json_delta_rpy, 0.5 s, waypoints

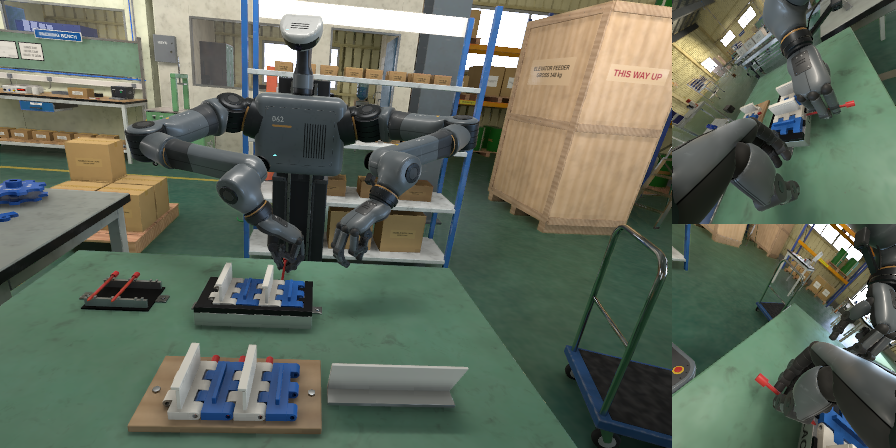R 510 -3 44, -1 0 -100, -8 100 0, 1, tips 17 38 123, 24 56 124, 6 55 125, -13 42 57. L 565 149 100, 0 1 -100, -58 81 1, 29, tips 17 -24 123, 26 -70 125, 6 -69 125, -13 -40 66. Base. Camera 1299 60 458, -93 6 -36, 4 100 8

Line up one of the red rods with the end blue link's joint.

{"right": {"position": {"x": 13.3, "y": 1.5, "z": -0.7}, "rotation": {"roll": 0.0, "pitch": -0.6, "yaw": -0.4}, "grip": 0.00, "thumb": {"thumb_x": 0.9, "thumb_y": 9.2, "thumb_z": -2.6}, "index": {"index_x": -0.1, "index_y": -4.8, "index_z": -1.0}, "middle": {"middle_x": 0.0, "middle_y": -5.7, "middle_z": -2.7}, "ring": {"ring_x": 0.2, "ring_y": -0.8, "ring_z": 0.5}}, "left": {"position": {"x": 0.2, "y": 0.2, "z": -0.1}, "thumb": {"thumb_x": 0.0, "thumb_y": 0.2, "thumb_z": 0.7}, "index": {"index_x": 0.5, "index_y": -0.8, "index_z": -0.1}, "middle": {"middle_x": 0.0, "middle_y": -0.2, "middle_z": 0.1}, "ring": {"ring_x": -0.1, "ring_y": 0.0, "ring_z": -0.6}}}
